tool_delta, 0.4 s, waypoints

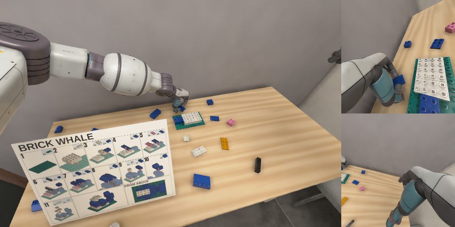R 485 190 344, 0 100 0, 19 0 98, 119, tips 21 -14 152, 30 130 154, 6 130 155. L 60 590 607, 1 100 1, -62 1 -79, 13, tips 25 -34 133, 26 -80 135, 8 -54 89. Base. Head 11 46. Camera 594, 0 72 69, 100 0 0

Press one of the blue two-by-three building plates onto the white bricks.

R500500500 L503504465501500499487t500493498i501507498m500500496 B500500500 E499500
